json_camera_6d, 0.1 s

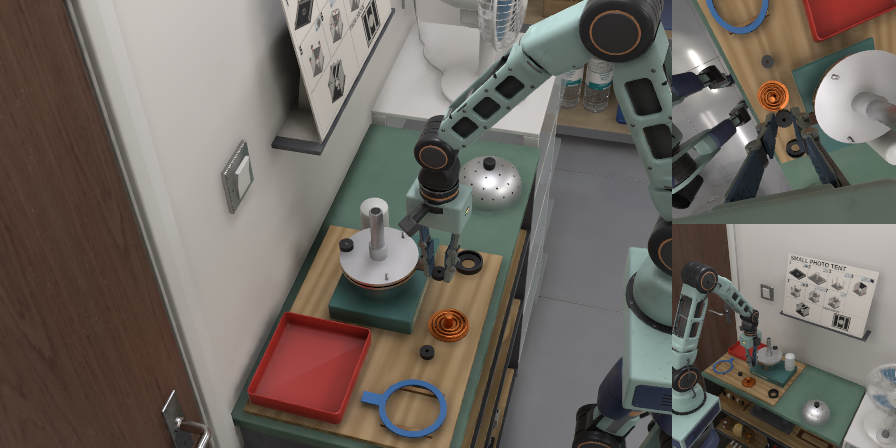R 181 75 1599, 8 71 70, -90 -25 36, 24. Base. Camera 2188, -8 -71 -70
{"arm": {"position": [0.181, 0.075, 1.599], "rotation": [-0.431, 0.657, -0.619, -0.899, -0.253, 0.357], "gripper": 0.024}, "base": [0.000, 0.000, 0.000]}

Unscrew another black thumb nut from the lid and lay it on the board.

{"arm": {"position": [0.202, 0.084, 1.617], "rotation": [-0.807, 0.458, -0.372, -0.585, -0.537, 0.608], "gripper": 0.000}, "base": [0.000, 0.000, 0.000]}
